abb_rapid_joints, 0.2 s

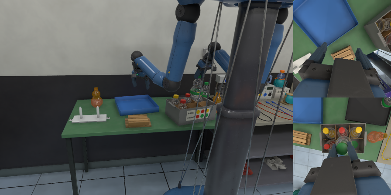R joints -44 -4 136 -9 -107 15, 368 12 320, 41 18 -90, 41 -91 1, 34. L joints 37 4 112 17 -110 -64, 425 398 235, 25 -17 -96, -56 -83 0, 94. Torso joints 816. Base. Camera -874 500 636, 93 -10 -35, -10 -99 3
T_ROB_R: MoveAbsJ [-43.6,-4.1,135.9,-9.0,-106.7,14.6], vmax, fine, tool0;
T_ROB_R: g_MoveTo 33.9;
T_ROB_L: MoveAbsJ [37.0,4.1,112.1,17.2,-109.6,-64.0], vmax, fine, tool0;
T_ROB_L: g_MoveTo 94.0;
Set_torso [816.3];
Set_base [0.0,0.0,0.0];

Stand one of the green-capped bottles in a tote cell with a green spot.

T_ROB_R: MoveAbsJ [-47.1,-8.0,133.9,-10.0,-101.5,18.5], vmax, fine, tool0;
T_ROB_R: g_MoveTo 31.1;
T_ROB_L: MoveAbsJ [37.0,4.2,112.0,17.2,-109.5,-64.0], vmax, fine, tool0;
Set_base [0.0,-0.1,0.0];
